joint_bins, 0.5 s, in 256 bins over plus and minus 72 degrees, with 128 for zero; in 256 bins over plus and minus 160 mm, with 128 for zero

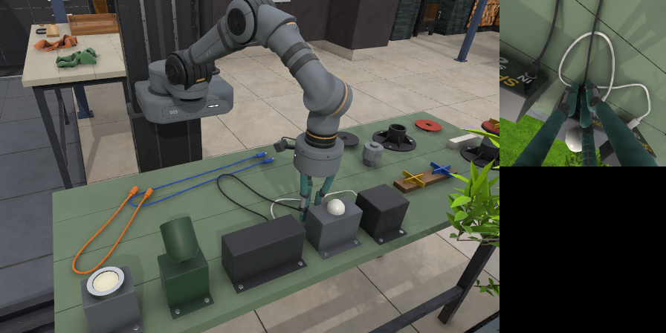R joints -5 -14 48 77 -17 64 -73, 640 163 855, 0 0 -100, -97 25 0, 18. Torso joints 715. Base. Camera 1127 -250 1391, -74 38 -55, 44 90 4

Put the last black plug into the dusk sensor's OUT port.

128 128 128 128 128 127 128 65 128 128 128 128
